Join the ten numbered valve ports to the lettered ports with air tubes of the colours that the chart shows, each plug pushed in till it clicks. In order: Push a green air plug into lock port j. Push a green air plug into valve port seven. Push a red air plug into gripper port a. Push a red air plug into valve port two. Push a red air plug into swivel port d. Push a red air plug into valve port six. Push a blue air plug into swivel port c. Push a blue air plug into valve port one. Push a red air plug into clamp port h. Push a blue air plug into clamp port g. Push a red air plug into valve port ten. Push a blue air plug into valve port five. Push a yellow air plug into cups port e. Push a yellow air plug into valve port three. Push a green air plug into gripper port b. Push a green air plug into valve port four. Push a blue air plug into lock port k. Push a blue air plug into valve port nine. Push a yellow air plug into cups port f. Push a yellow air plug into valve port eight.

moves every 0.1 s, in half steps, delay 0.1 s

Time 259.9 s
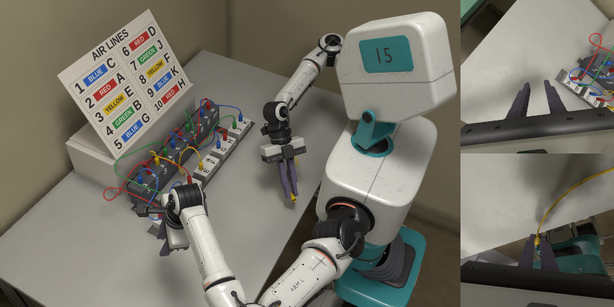C546 R545780466521583448593500537013e576708558 L455759411470594517477476594036e507708333

R419490438510496521500e434470431
R405480486518490537500e464450449
R408474539526486544500e497438476
R418474577532484549500e521432495
R423474595538482550500
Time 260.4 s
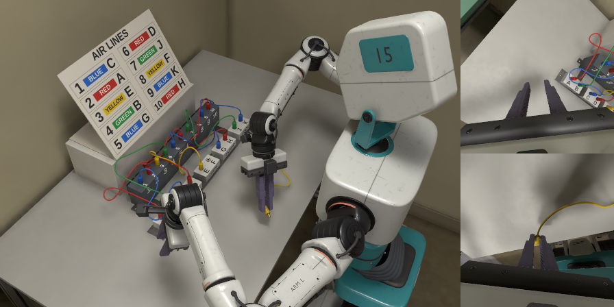C546 R523777456503592461588516545013e562698543 L455759411470594517477475594036e507707333

R426472597542480548500
R427472596546480546500
R427474596550480544500
R426476597553482539500e510452475
R426478597555482537500e503460471
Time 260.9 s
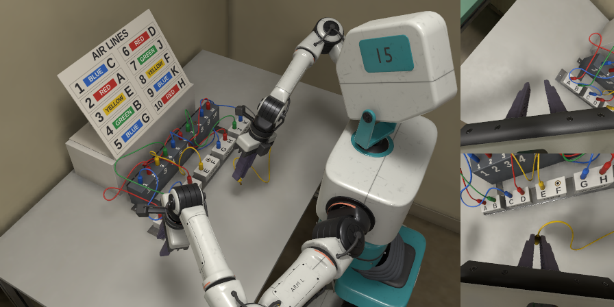C546 R503770482465594496566528569013e569684543 L455759411470594517477475594036e507708333

R424482598555484533500e495476472
R427494596553488529500e484492474
R435520584545492523500e470512477
R449546567536494518500
R471558539522496510500
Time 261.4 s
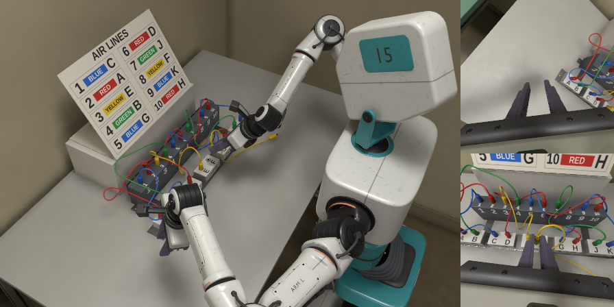C546 R483767508439573530550506586013e567679536 L455759411470594517477475594036e507707333

R491554513
R501534503
R501514498
R501504498
hold
